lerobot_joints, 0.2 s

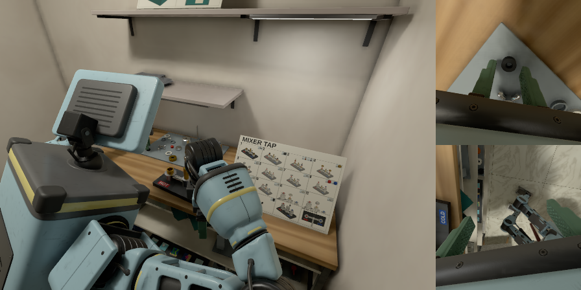R joints 157 72 -82 134 -52 110 -59, 299 -301 218, 0 0 -100, -77 -63 0, 110. L joints 124 63 -89 86 -89 93 -21, 550 441 42, 0 -1 -100, 69 72 -1, 36. Torso joints 334. Base. Camera 19 -588 687, 65 57 -51, 66 -75 1
{"right_j1.pos": 156.8, "right_j2.pos": 72.0, "right_j3.pos": -82.1, "right_j4.pos": 134.5, "right_j5.pos": -51.7, "right_j6.pos": 109.9, "right_j7.pos": -59.0, "right_grip.pos": 100, "left_j1.pos": 124.4, "left_j2.pos": 62.8, "left_j3.pos": -89.2, "left_j4.pos": 85.6, "left_j5.pos": -88.7, "left_j6.pos": 92.8, "left_j7.pos": -20.8, "left_grip.pos": 33, "t1.pos": 333.7, "forward.pos": 0.0, "left.pos": 0.0, "turn_left.pos": 0.0}

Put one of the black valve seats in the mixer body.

{"right_j1.pos": 156.8, "right_j2.pos": 72.0, "right_j3.pos": -82.2, "right_j4.pos": 134.5, "right_j5.pos": -51.7, "right_j6.pos": 109.9, "right_j7.pos": -59.0, "right_grip.pos": 100, "left_j1.pos": 123.1, "left_j2.pos": 62.8, "left_j3.pos": -89.4, "left_j4.pos": 85.6, "left_j5.pos": -89.2, "left_j6.pos": 91.4, "left_j7.pos": -20.9, "left_grip.pos": 33, "t1.pos": 333.8, "forward.pos": 0.0, "left.pos": 0.0, "turn_left.pos": 0.0}
